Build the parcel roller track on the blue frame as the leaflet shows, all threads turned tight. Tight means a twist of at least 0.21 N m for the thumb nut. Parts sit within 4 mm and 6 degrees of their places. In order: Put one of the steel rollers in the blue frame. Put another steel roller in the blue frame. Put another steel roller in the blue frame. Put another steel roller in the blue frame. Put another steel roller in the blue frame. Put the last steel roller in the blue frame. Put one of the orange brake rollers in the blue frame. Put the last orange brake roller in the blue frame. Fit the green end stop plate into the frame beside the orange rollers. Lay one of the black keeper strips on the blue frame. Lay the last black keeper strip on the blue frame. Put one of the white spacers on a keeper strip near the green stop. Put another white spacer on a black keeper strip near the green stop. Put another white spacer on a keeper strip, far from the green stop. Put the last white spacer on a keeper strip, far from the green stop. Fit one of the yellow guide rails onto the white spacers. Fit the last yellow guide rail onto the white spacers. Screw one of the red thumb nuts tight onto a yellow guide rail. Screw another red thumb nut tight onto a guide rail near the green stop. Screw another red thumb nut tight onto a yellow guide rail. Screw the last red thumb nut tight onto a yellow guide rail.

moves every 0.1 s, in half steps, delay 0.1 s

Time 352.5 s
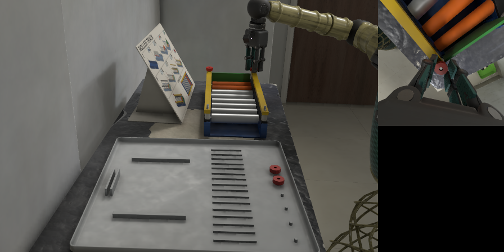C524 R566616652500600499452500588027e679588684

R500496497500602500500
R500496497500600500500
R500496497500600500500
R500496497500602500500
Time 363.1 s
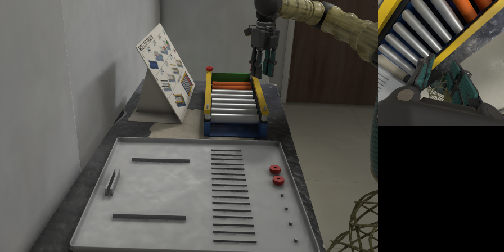C524 R564603590500600501587500549038e638570683

R493502386498466499500
R493500386497468500500
R495500388497468500500
R493500386498466499500e380460440
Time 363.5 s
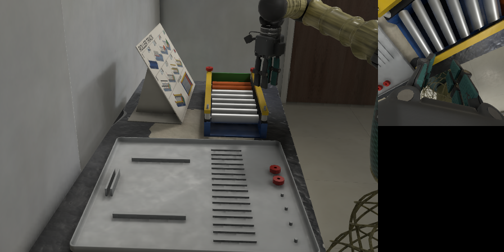C524 R563603565500600501572500569038e613561676

R493500384498466499500e377464431
R493500386497466500500e385468424
R495502388497468500500e391470418
R495504388497468500500e394474411
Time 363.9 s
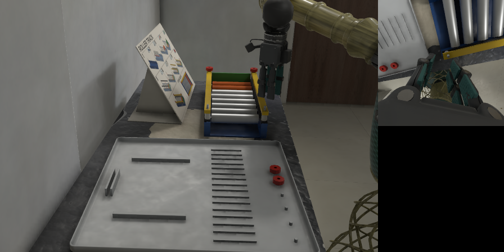C524 R562603541500600501553499585038e587552661

R492508385498466499500e396480405
R492512388500466500500e401484398
R494520389499468502500e409492397
R494528389497468500500e416500394
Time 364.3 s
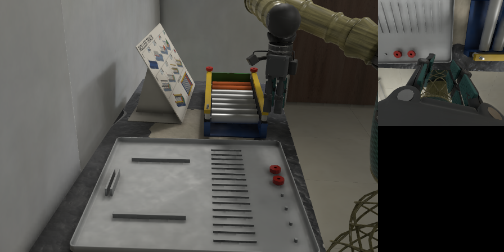C524 R561605517500600501530499595038e565547639

R493540394497470500500e424512398
R495550405497472500500e433524405
R494564426497478500500e448536425
R496570448499486502500e461538445
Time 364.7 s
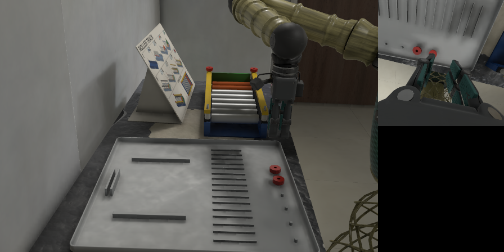C524 R561615495500600501508499600038e548549616

R497564473499492502500e477534466
R498554489e488530489
R500534497e496522499
R500518500
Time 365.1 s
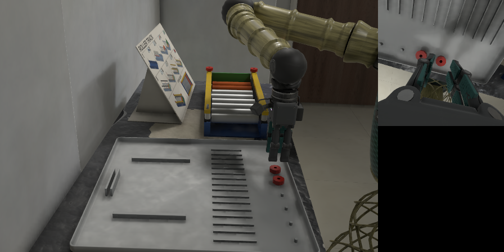C524 R560628490500600500503500600038e542556608

hold
hold
hold
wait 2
R498508499500500500504
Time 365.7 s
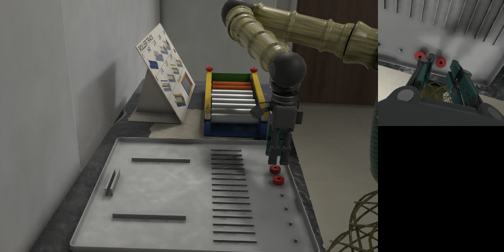C524 R560629490499600500503500600038e542557608

R498518499
R500530500501498498500
R500540500e494528498
R500534500500500500500
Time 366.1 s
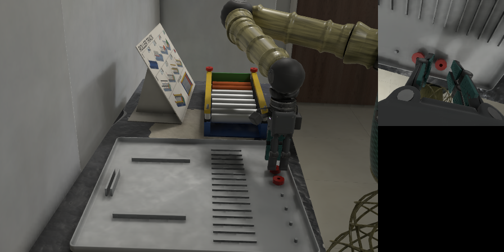C524 R560634490500600500503500600042e541559608

R500520500
R501506498
R501502498
hold
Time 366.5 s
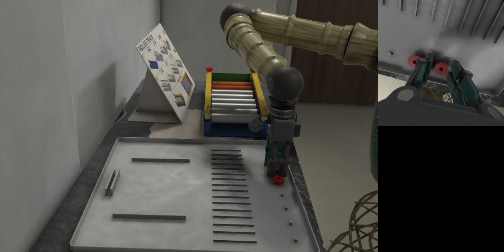C524 R560638490500600500503500600042e541562607

hold
R500500500500500500460
R500500500500500500460
R500500500500500500460
hold
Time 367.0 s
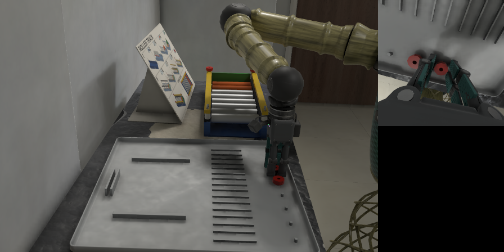C524 R560638490500600500503500600025e541563607

R501498498
R501492498
R500482500
R500460500e505478504
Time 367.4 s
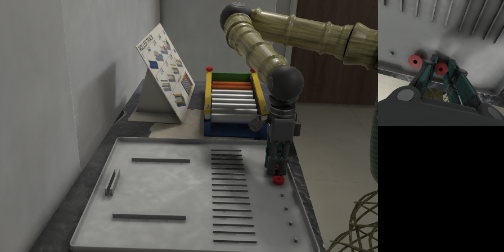C524 R560637490500600500503500600025e541562607

R499438502500498500500e508470506
R496420505500492500500e513458512
R492406511500486500500e519452521
R485402524501474498500e525456533
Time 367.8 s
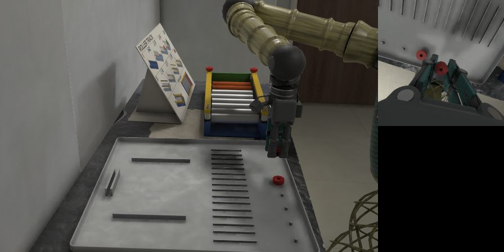C524 R559622491500600500499500600025e543555609

R476410537501458498500e531468542
R465426551501440498500e534488555
R457442565502426501500e537506564
R453466572502420501500e537524569
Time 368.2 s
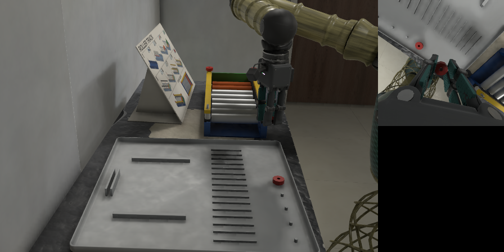C524 R553604500500600500463500593025e549548619

R453486572503418500500e535534565
R453498572503418500500e535534557
R454500570502418501500e538532557
R455500569500418500500e537532551
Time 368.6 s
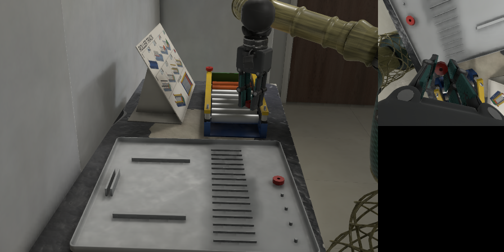C524 R542600516500600500416500554025e557555633

R453500568501420498500e535530547
R455500569503420500500e534526542
R455500569502420501500e535524540
R455500569502420501500e533524536
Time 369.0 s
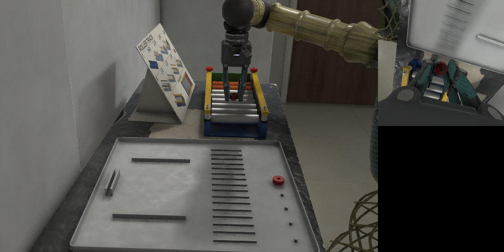C524 R532600531501600499400501496025e565561644

R455502569500420500500e534520535
R457506565500422500500e532516531
R463514557502432501500e527520527
R471524543502448501500e520518520
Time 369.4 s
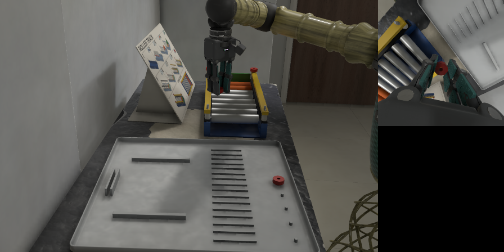C524 R522601546501600499419500441025e573566652

R482532524502468501500e510522510
R493534510502486501500e505520506
R499526502e502510501
R500512500
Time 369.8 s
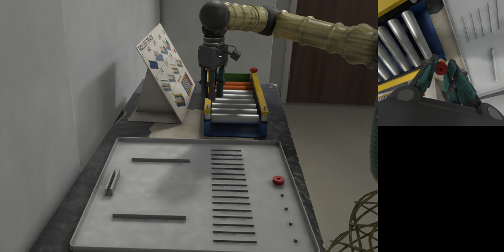C524 R519608551500600500433500426025e576571655

R501504498
hold
hold
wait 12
R494504501
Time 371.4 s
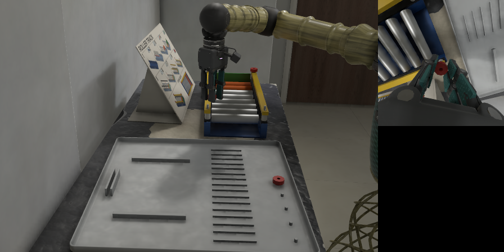C524 R519609551500600500433500426025e576571655

R489510505
R486516505
R488518506
R493518503
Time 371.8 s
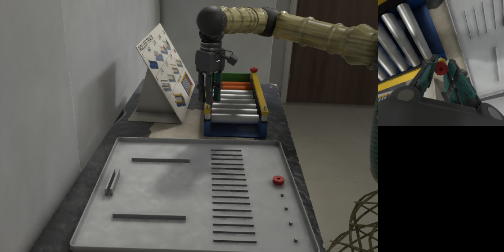C524 R517612551500600500433500426025e576572655

R497518500
R500514500
R501510498
R501506498
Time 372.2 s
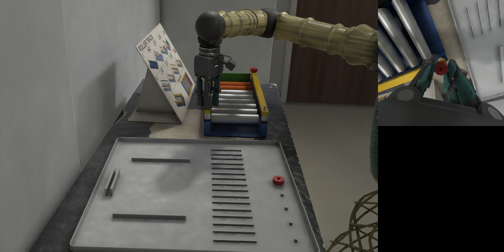C524 R516615552500600500433500426025e576573655

hold
hold
R501504498498542499500e500506500
R501504498500586500500
R501504498500604500500e500498500
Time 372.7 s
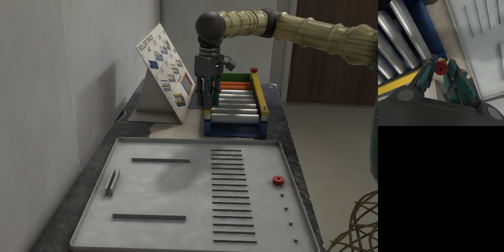C524 R516615552500600500424500435025e576573655

R501504498500604500500
R501504498500604500500e500498500
R501504498500606500500e500502500
R501504498500606500500
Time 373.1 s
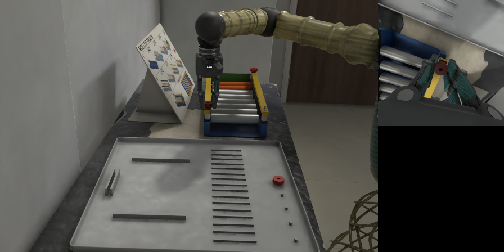C524 R516615552500600500400500506025e576572655

R501504498499604502500e503498502
R501504498500604500500
R501504498500604500500e500500500
R501504498500606500500
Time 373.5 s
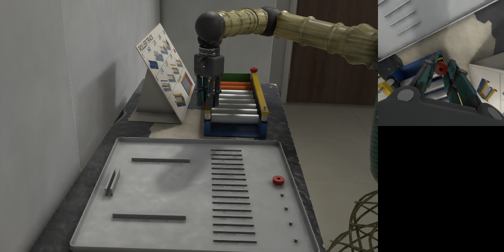C524 R516615552500600499434501575025e576571655

R501504498500606500500e502494501
R501504498500604500500e502496501
R501502498500604500500e500500500
R502502497500604500500
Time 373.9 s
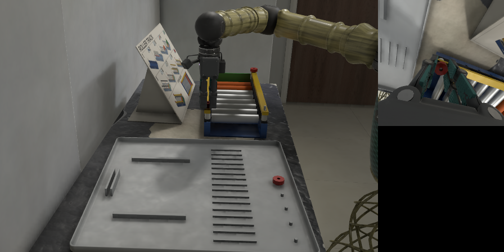C524 R516616552500600499507501600025e577570656

R502502497500604500500e500496500
R502502497500604500500
R502502497500606500500e500496500
R502502497500604500500
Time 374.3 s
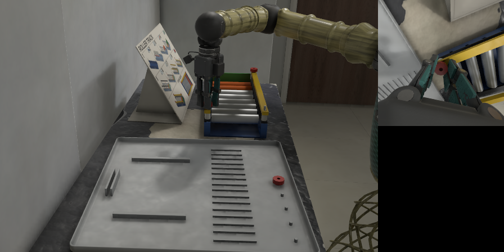C524 R516616552500600499575500566025e577568656

R502502497500604500500e500500500
R502502497500598500500
R502502497500560500500
R502502497500522500500
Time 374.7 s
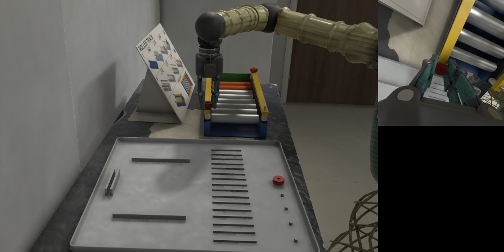C524 R516616552500600500600500496025e577567656

hold
hold
R502502497500500500513
hold
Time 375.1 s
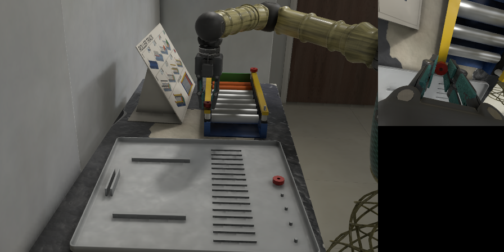C524 R516616552500600500599500486025e577567656

hold
hold
R498500499500492500500
R498500499500456500500e497508498
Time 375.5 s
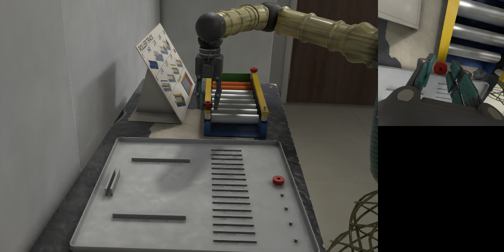C524 R516616552500600500599500486038e577567656

R500498500500420500500
R500500500500404500500e498508499
R501500498500398500500
R501500498500398500500e498508499
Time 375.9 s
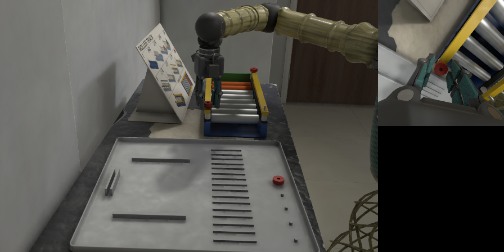C524 R516616552500600499593500536038e577568656

R500498500500400500500
R500500500500400500500e498508499
R500498500500398500500
R501500498500398500500e498508499
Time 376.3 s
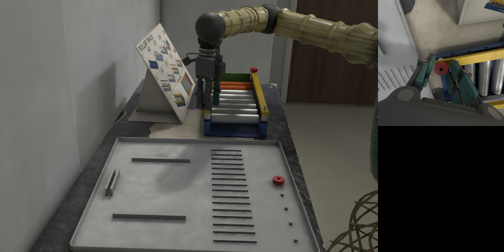C524 R516616552500600499542501591038e577569656

R501500498500398500500
R501500498500398500500e498506499
R500498500500400500500e498506499
R500500500500398500500e498506499
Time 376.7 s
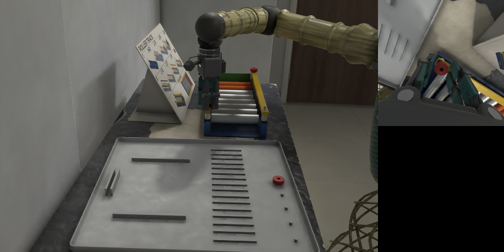C524 R516616552501600499467501594038e577570656

R498500499500400500500e497508498
R500500497500400500500
R501500498500398500500e498508499
R503498500500400500500
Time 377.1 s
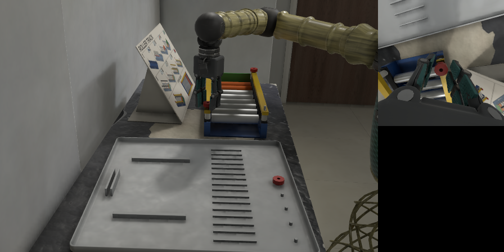C524 R516616552501600499410501545038e576572655

R500500500500400500500e498508499
R500498500500400500500
R501500498500398500500e498508499
R501500498500398500500
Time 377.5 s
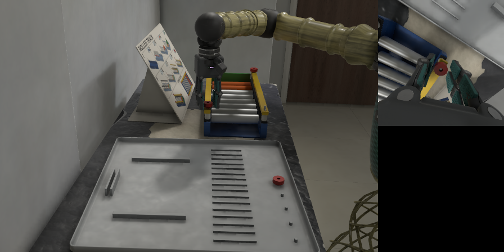C524 R516616552501600499404501470038e576573655

R500500500500400500500e500502500
R500500500500398500500e500504500
R501500498500400500500e498508499
R501500498500400500500
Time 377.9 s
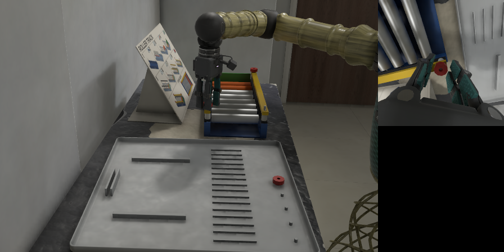C524 R516616552501600500452500412038e576574655

R500500500500400500500e500504500
R500498500500398500500e500506500
R498500499500398500500e498508499
R498500499500398500500
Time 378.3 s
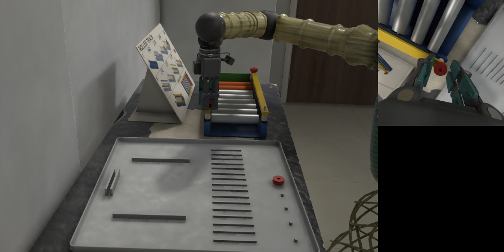C524 R516616552500600500527500404038e576575655

R501498498500426500500
R501498498500466500500e498506499
hold
hold
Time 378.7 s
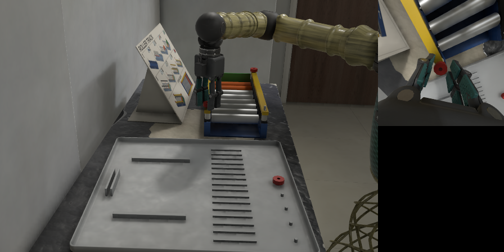C524 R516616552500600500572500431038e576576655

R500500500500502500462
hold
hold
hold
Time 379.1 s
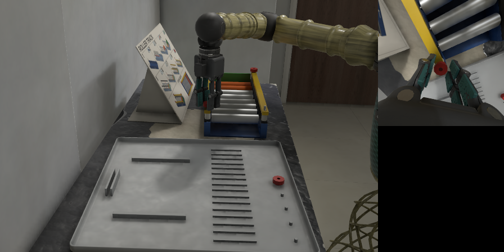C524 R516616552500600500572500430027e576576655

hold
R501498498500526500500
R501498498500568500500e500498500
R501498498500594500500
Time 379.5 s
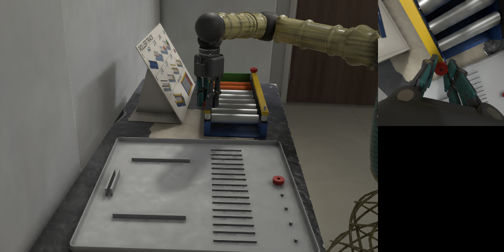C524 R516616552500600500566499425025e576576655

R501498498500600500500e500496500
R502498497500600500500
R502498497500600500500e500496500
R502498497500602500500
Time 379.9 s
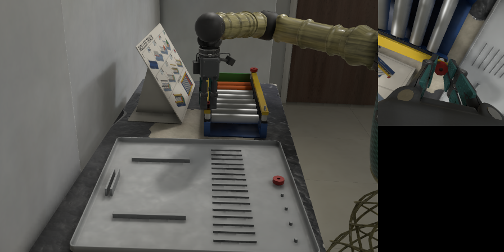C524 R516616552500600500499500400025e576575655

R502498497500602500500e500496500
R502498497500600500500
R502498497500602500500e500496500
R502498497500600500500
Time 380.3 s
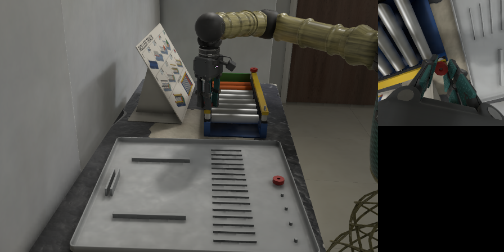C524 R516616552500600499429500429025e576573655

R502498497500602500500e500496500
R502498497500600500500e500498500
R502498497500600500500e500496500
R502498497500602500500e500498500
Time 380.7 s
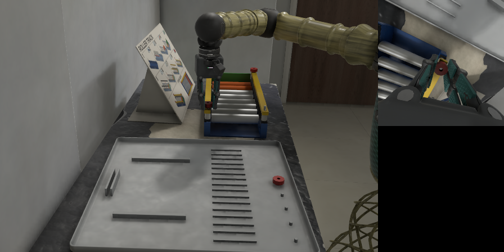C524 R516616552500600500400500498025e576573656

R501498498500602500500
R501498498500602500500e502494501
R501498498500602500500
R500498497500602500500e498498499
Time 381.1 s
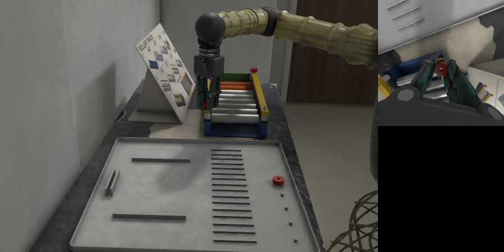C524 R516616552500600499427501568025e577571656

R500498497500602500500
R501498498500600500500e502494501
R501498498502600501500e500494500
R501498498500602500500e500498500
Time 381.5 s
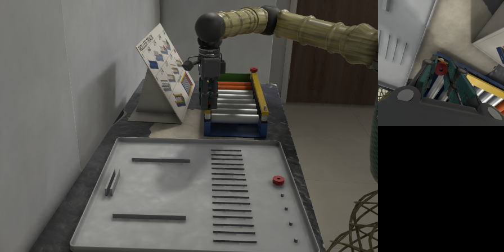C524 R516616552500600499494501600025e577570656

R501498498500602500500
R501496498500602500500e498494496
R501496498500600500500
R501496498500602500500e500496500
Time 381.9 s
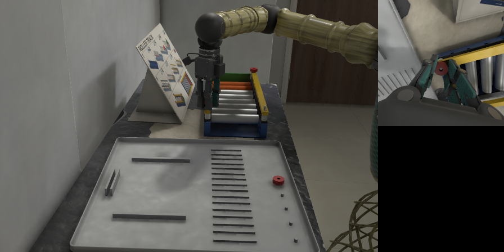C524 R516616552500600499566500575025e577569656

R501496498500602500500
R501496498500602500500e502494501
R501496498500588500500
R501496498500550500500
